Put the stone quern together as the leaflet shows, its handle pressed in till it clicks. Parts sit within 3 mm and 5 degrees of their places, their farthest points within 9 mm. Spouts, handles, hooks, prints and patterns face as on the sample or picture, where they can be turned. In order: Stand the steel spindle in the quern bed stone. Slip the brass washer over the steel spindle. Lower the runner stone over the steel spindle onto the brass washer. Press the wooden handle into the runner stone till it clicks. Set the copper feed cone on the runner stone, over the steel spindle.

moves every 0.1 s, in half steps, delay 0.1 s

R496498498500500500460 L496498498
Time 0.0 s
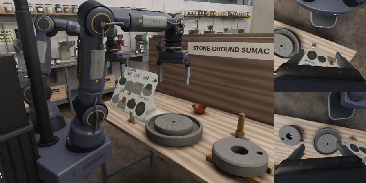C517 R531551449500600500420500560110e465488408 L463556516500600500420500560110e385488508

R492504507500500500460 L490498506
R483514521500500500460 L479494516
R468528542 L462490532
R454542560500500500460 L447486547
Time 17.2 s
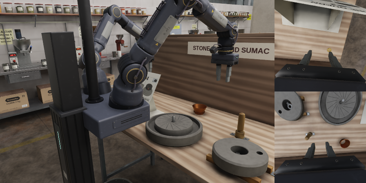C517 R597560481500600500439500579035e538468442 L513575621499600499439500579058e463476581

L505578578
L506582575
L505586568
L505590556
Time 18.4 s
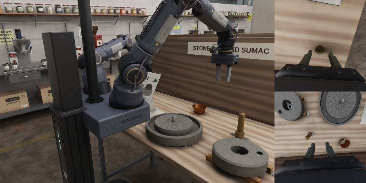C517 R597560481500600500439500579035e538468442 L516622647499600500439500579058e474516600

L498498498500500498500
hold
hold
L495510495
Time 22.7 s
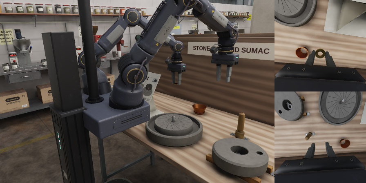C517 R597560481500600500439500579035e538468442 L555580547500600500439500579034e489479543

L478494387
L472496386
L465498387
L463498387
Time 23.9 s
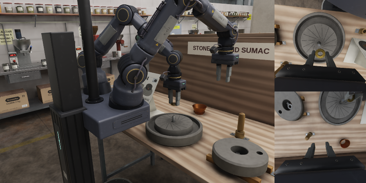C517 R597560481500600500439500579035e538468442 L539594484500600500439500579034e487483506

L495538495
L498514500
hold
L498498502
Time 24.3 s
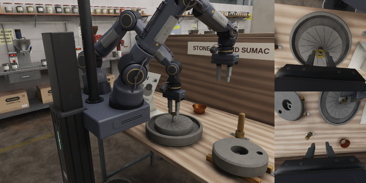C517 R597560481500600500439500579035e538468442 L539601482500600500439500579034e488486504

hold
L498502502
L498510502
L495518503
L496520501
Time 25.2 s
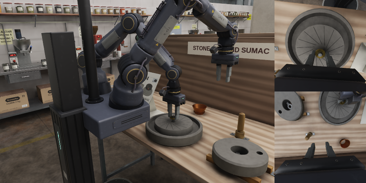C517 R597560481500600500439500579035e538468442 L538608483500600500439500579034e491490503

L498520502
hold
hold
hold
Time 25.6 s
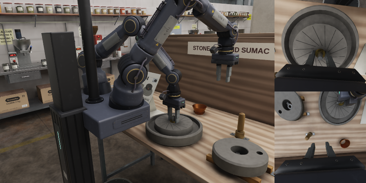C517 R597560481500600500439500579035e538468442 L538611483500600500439500579034e492492503

hold
R498498502500500500489 L498498500500500500518
hold
hold
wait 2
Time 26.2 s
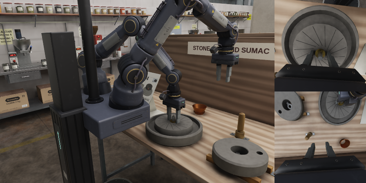C517 R597560481500600500439500579024e538468442 L538611483500600500439500579052e492492503

hold
R496500497 L496496499
R495508485500496500500 L496480499
R492516468500492500500 L498462502
R491530445500488500500 L498446502
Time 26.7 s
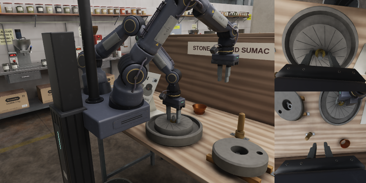C517 R597562479500600500438500578024e537468441 L538609483500600500439500579052e491490503

R488540428500482498500 L493438507
R486550416500476500500 L472436529
R485550413500474500500 L450442555
R485554409500472500500 L434452577
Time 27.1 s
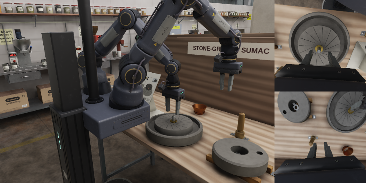C517 R595571464500600500427500569024e536469435 L535597487500600500439500579052e484479509

R485552409500472498500 L426464585
R485554409498472500500 L422472586
R485554409498470500500 L422474586
R485552411500470500500 L424476587
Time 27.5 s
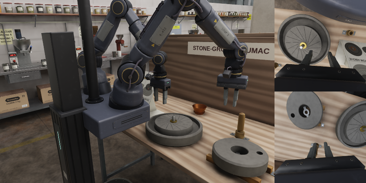C517 R592583445500600500415500552024e537471429 L520589504500600499439501579052e474467521

R485552409500472498500 L424476587
R485552411500472498500 L424474585
R485552411500474500500 L424474585
R486552416498476500500 L424478585
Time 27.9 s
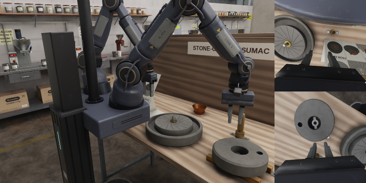C517 R590594426500600501406500534024e539477420 L504584522500600499439501579052e461459534

R490550427498480500500 L431484578502500500500
R490544447500486500500 L445496560
R494532468500492498500 L464506538
R496516489 L482506519
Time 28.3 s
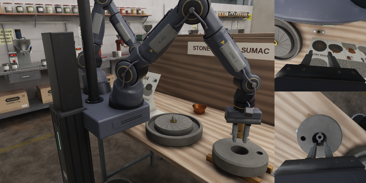C517 R588604413500600501402500522024e541483414 L492582536500600500439500579052e453456541

R498506498
hold
L498500500
hold
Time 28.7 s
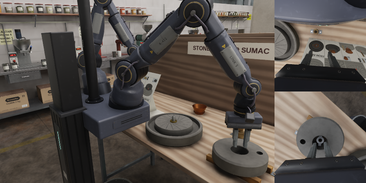C517 R588606412500600500402500521024e542484414 L491583538500600500439500579052e453456542

R498508502
R498518502
R498528502
R500532502
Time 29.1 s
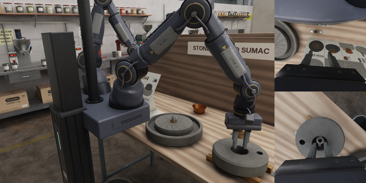C517 R588609412500600500402500521024e543486413 L491583537500600500439500579052e453456542

R500530502
R498522502
R498512500
hold
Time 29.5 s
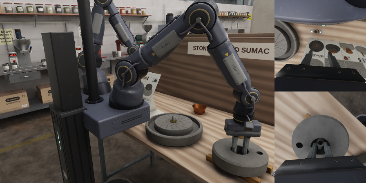C517 R588615412500600500402500521024e546490413 L491583537500600500439500579052e453456542

R498498500
hold
R498496502500500500521
hold
hold
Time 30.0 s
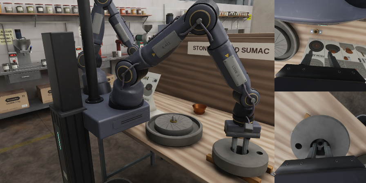C517 R588615412500600500402500521024e546489413 L491583537500600500439500579052e453456542

R498496500
hold
R498494500
R498492500
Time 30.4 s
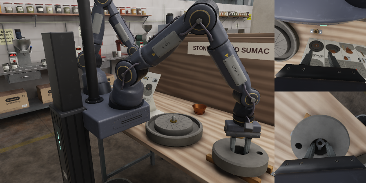C517 R588615412500600500402500521036e546489413 L491583537500600500439500579052e453456542

R498480500
R496464501
R495442505500502500500
R489430514500506500500
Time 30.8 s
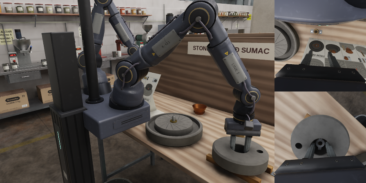C517 R587610413500600500402500522036e544486414 L491583537500600500439500579052e452456542

R475434536498512500500
R458444557498516500500
R447456571500518500500
R446464575500520498500
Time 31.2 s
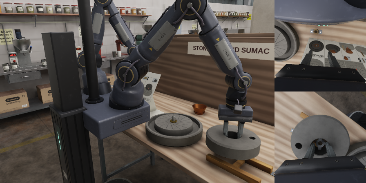C517 R581600423500600500405500532036e538476420 L491583538500600500439500579052e453456542

R444468577500520500500
R444470577500520500500
R442470578502520500500
R442470576502522500500
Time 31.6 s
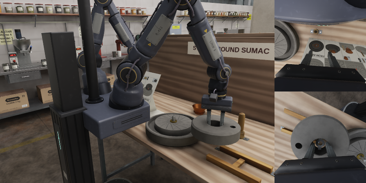C517 R570596438500600500411501546036e533469428 L491583537500600500439500579052e453456542

R442470578500522500500
R444472577500522500500
R444472577500522500500
R444470577500522500500e475482513
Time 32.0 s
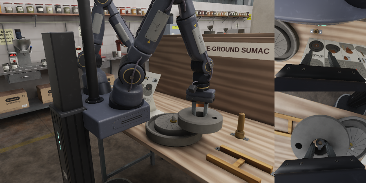C517 R558592454500600500420501560036e528464434 L491583537500600500439500579052e453456542

R442470576500520500500
R444472577502520500500
R442474578502520500500
R444480577500518500500
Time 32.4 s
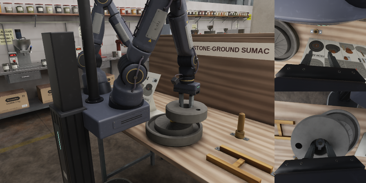C517 R547588470500600500430500571036e525461438 L491583537500600500439500579052e453456541

R450494568500516500500
R458506557502512500500
R472514537502508500500
R484516519
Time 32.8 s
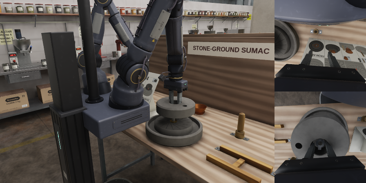C517 R539590482501600500437500577036e529462446 L491583538500600500439500579052e453456541

R493508505
hold
hold
hold
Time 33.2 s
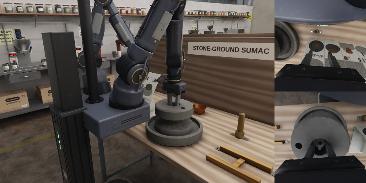C517 R538592482500600500437500578036e531463448 L491583537500600500439500579052e453456541

R498492502
hold
hold
hold
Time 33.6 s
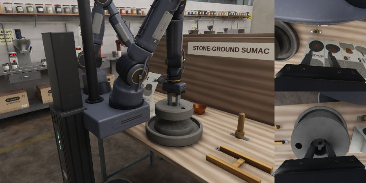C517 R538592482500600500437500578036e531463449 L491583537500600500439500579052e453456541

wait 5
R498502502
R497512504
R497516504
R495514503
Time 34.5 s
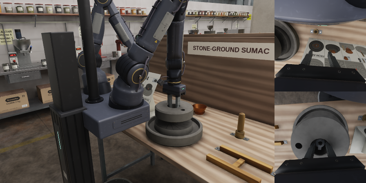C517 R539596483500600500437500578036e535465453 L491583538500600500439500579052e453456541

R496516501
R496518501
R496518499
R494518499
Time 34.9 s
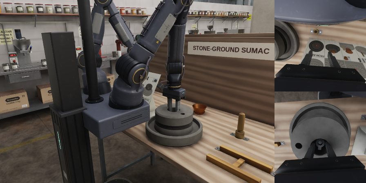C517 R539601483500600500437500578036e538468460 L491583537500600500439500579052e453456541

R494514499
R494510499
hold
hold
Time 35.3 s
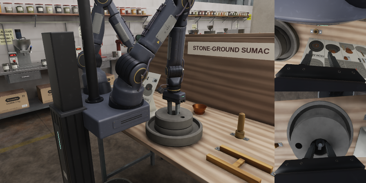C517 R538604483501600500437500578036e540469465 L491583538500600500439500579052e453456541

hold
hold
hold
R500500500
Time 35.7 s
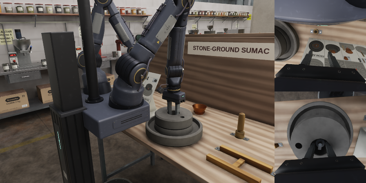C517 R538604483500600500437500578036e540469465 L491583537500600500439500579052e453456541

hold
hold
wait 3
R498498500500500500490
hold
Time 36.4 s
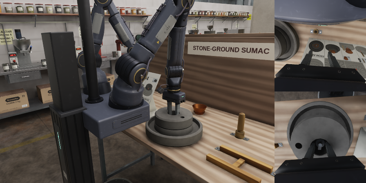C517 R538604483500600500437500578036e540470465 L491583538500600500439500579052e453456541

hold
R498498500
R498490500
R498474500
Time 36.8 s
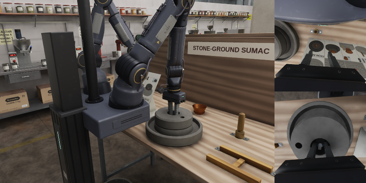C517 R538604483500600500437500578026e540469463 L491583538500600500439500579052e453456541

R498456500
R500444498
R522444492
R556448487
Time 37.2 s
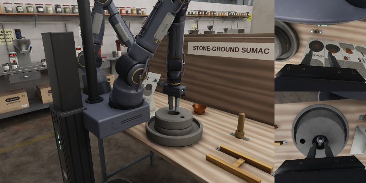C517 R540593482501600500437500578026e533464449 L491583538500600500439500579052e453456541

R583460482
R600472479
R603482476
R603486476
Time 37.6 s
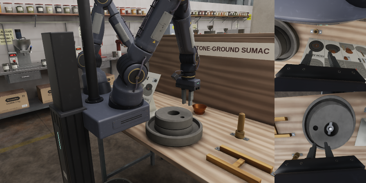C517 R560587478500600500437500578026e533465442 L491583538500600500439500579052e453456542

R603486476500502498500
R603484476
R605484476
R602484478
